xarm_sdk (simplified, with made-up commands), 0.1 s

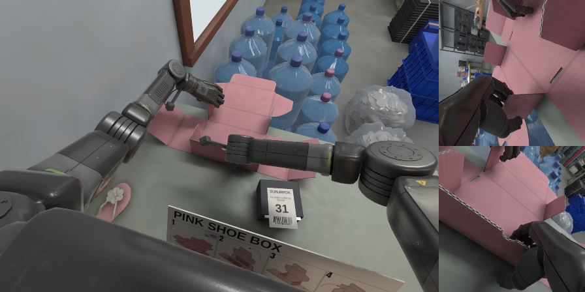R 423 70 22, -12 1 -99, 99 -2 -12, 65, tips 15 6 124, 22 87 126, 4 87 125, -12 87 122, -28 89 109. L 640 233 58, 53 -2 -85, 8 100 3, 26, tips 15 -26 124, 21 -67 125, 4 -67 125, -13 -68 122, -28 -70 109. Base. Head 17 56. Camera 58 21 667, 53 16 -83, 29 -96 0
right.set_servo_cartesian([423.3, 69.7, 22.1, -173.1, -0.4, 88.8])
right.set_gripper_position(579)
right.move_thumb(15.1, 6.4, 124.4)
right.move_index(21.6, 87.0, 125.6)
right.move_middle(3.7, 86.5, 125.2)
right.move_ring(-12.5, 87.0, 121.8)
right.move_little(-27.8, 89.3, 109.2)
left.set_servo_cartesian([640.4, 233.2, 58.4, 177.8, 31.8, 174.1])
left.set_gripper_position(227)
left.move_thumb(15.1, -26.5, 124.1)
left.move_index(21.0, -67.4, 125.2)
left.move_middle(4.5, -66.9, 125.2)
left.move_ring(-12.5, -67.7, 121.8)
left.move_little(-27.7, -69.9, 109.4)
base.move(0.0, 0.0, 0.0)
head.move(17.1, 56.2)

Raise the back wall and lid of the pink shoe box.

right.set_servo_cartesian([421.6, 68.1, 11.4, -170.8, -0.1, 88.9])
right.set_gripper_position(639)
right.move_thumb(15.1, 7.4, 124.4)
right.move_index(23.4, 96.2, 124.7)
right.move_middle(4.0, 90.9, 126.9)
right.move_ring(-12.5, 86.9, 121.8)
right.move_little(-27.9, 89.5, 109.4)
left.set_servo_cartesian([641.1, 233.8, 58.4, 177.8, 31.8, 174.2])
left.move_thumb(15.4, -25.8, 124.1)
left.move_index(21.0, -67.3, 125.1)
left.move_middle(4.5, -66.9, 125.1)
left.move_ring(-12.8, -67.8, 121.5)
left.move_little(-27.6, -70.2, 109.4)
base.move(-0.1, 0.0, 0.0)
